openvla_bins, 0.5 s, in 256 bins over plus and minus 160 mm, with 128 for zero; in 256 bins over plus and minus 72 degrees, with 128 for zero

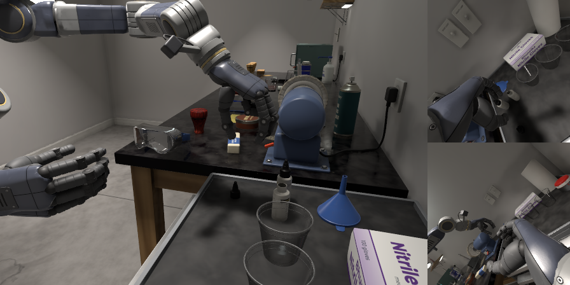R -206 18 459, 50 -38 78, 86 11 -50, 62, tips 15 9 125, 21 85 125, 4 85 125, -12 86 122, -28 88 109. L 61 -16 552, 8 93 37, -91 -8 40, 40, tips 15 -19 124, 24 -74 125, 6 -74 126, -10 -40 66, -21 -39 59. Camera 342, 0 -94 -35

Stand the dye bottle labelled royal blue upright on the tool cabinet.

128 128 128 128 128 128 163 128 128 128 128 128 128 128 128 128 128 128 128 128 128 128 91 109 139 128 128 128 106 128 128 128 128 128 128 128 128 128 128 128 128 128 128 128
